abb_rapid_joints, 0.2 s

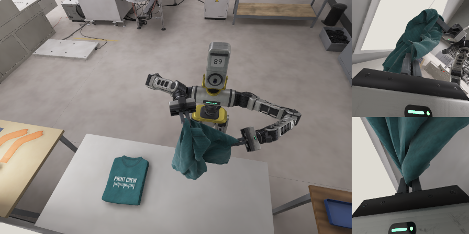R joints 148 31 -105 78 -97 39 -134, 556 -94 795, 93 36 -1, -36 93 0, 8. L joints 112 57 -85 97 -22 26 -24, 517 109 633, 45 -89 8, -83 -39 40, 3. Torso joints 484. Base. Camera 940 -22 1391, -57 -17 -81, -20 98 -6
T_ROB_R: MoveAbsJ [148.4,31.0,-104.8,78.4,-97.0,39.4,-133.6], vmax, fine, tool0;
T_ROB_R: g_MoveTo 8.5;
T_ROB_L: MoveAbsJ [112.1,57.1,-85.3,96.5,-22.1,25.6,-24.4], vmax, fine, tool0;
T_ROB_L: g_MoveTo 2.8;
Set_torso [483.5];
Set_base [0.0,0.0,0.0];

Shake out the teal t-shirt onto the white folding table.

T_ROB_R: MoveAbsJ [147.4,34.1,-104.5,81.0,-96.1,38.3,-135.6], vmax, fine, tool0;
T_ROB_R: g_MoveTo 4.4;
T_ROB_L: MoveAbsJ [117.9,55.7,-88.5,94.8,-26.4,24.6,-21.1], vmax, fine, tool0;
T_ROB_L: g_MoveTo 4.0;
